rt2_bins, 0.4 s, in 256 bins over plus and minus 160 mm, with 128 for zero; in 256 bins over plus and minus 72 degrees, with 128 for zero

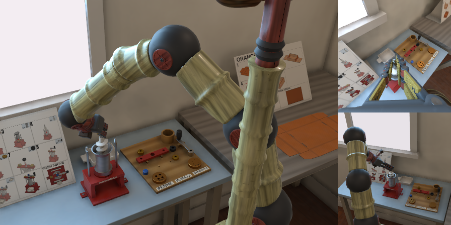R 690 22 275, 42 -57 -71, -80 -60 0, 11. Camera -304 641 1118, 61 -57 -55, -67 -74 3

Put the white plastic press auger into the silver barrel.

0 128 128 119 128 128 128 255
